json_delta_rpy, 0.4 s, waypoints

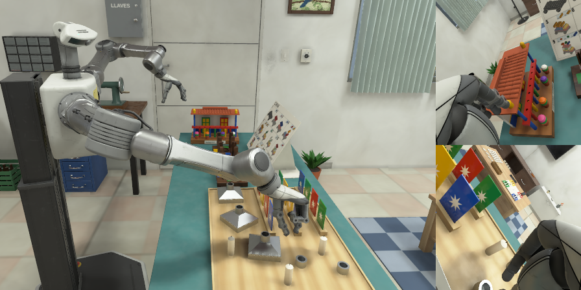R 604 -697 117, 2 -25 -97, 100 -4 3, 4, tips 16 36 134, 17 66 135, 7 47 80, -11 43 71. L 512 332 266, 0 0 -100, -97 -26 0, 104, tips 9 10 133, 25 -112 135, 6 -113 135, -11 -113 131. Base. Camera 153 -1310 649, 33 87 -36, 94 -34 1

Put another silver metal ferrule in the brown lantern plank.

{"right": {"position": {"x": -2.2, "y": -27.2, "z": -42.8}, "rotation": {"roll": -0.4, "pitch": -0.2, "yaw": 0.0}, "thumb": {"thumb_x": 0.3, "thumb_y": 0.7, "thumb_z": 0.8}, "index": {"index_x": -0.4, "index_y": -0.1, "index_z": -0.1}, "middle": {"middle_x": 0.0, "middle_y": -0.1, "middle_z": 0.0}, "ring": {"ring_x": 0.0, "ring_y": 0.2, "ring_z": -0.3}}, "left": {"position": {"x": 0.1, "y": -0.3, "z": -0.2}}, "base": {"forward": -0.1, "left": -0.1, "turn_left": 0.0}}
